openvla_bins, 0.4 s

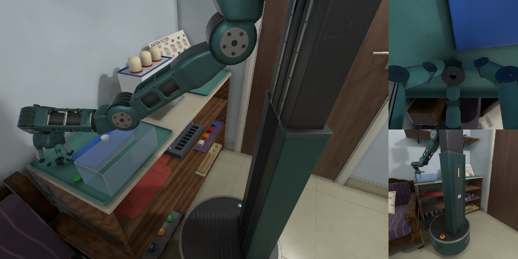R -513 113 772, -8 79 61, 46 57 -68, 27, tips 0 -22 152, 19 11 152, -19 11 152. Base. Camera 1362, -2 -79 -61

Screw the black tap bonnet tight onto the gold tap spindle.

162 79 127 129 134 136 21 128 129 127 126 127 127 130 127 128 128 128 128
